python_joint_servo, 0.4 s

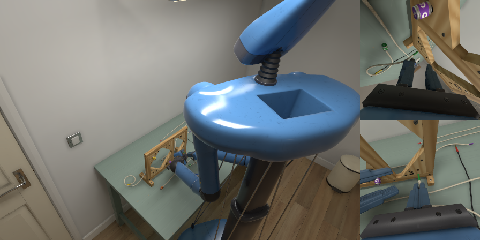R joints -48 -5 85 -24 -35 -148, 439 103 96, 66 38 -64, 50 -86 0, 4. L joints 16 -25 100 69 -45 -141, 423 158 136, 77 -47 -42, 60 31 74, 30. Torso joints 828. Base. Camera -560 529 1215, 76 -26 -60, -30 -95 4
right.servo_j([-0.833, -0.082, 1.490, -0.421, -0.604, -2.590])
right.gripper.move(0.004)
left.servo_j([0.273, -0.439, 1.750, 1.209, -0.788, -2.466])
left.gripper.move(0.030)
torso.move(0.828)
base.move(0.000, 0.000, 0.000)

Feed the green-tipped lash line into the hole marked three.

right.servo_j([-0.832, -0.075, 1.483, -0.420, -0.603, -2.592])
right.gripper.move(0.000)
base.move(0.000, 0.000, -0.001)
